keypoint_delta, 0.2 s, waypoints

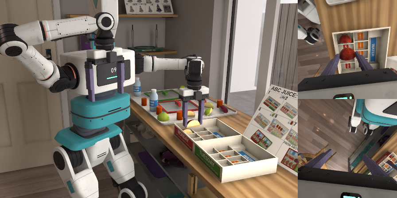R -154 296 1035, 0 100 0, 66 0 75, 128. L 204 499 1265, 1 100 0, 93 -1 36, 67. Base. Camera 1394, 0 29 96, 100 0 0

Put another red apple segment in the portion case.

R500500500 L500518501495500497503500500 B500500500
